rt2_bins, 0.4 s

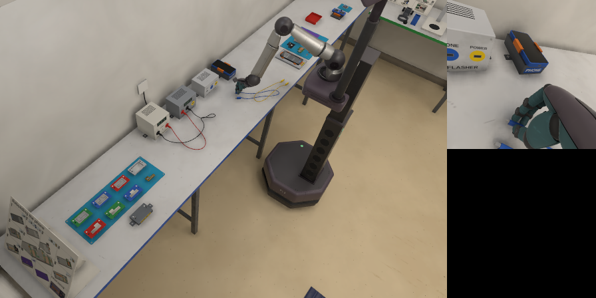R 531 204 28, 12 12 -99, 70 -71 0, 1, tips 15 38 124, 24 53 126, 6 55 125, -10 40 60, -21 40 54. Base. Camera -261 1720 1612, 30 -53 -79, -82 -57 8

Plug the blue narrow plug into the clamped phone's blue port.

0 128 128 149 128 128 128 255 128 128 128 128 128 128 128 128 128 128 128 127 128 128 127 128 128 128
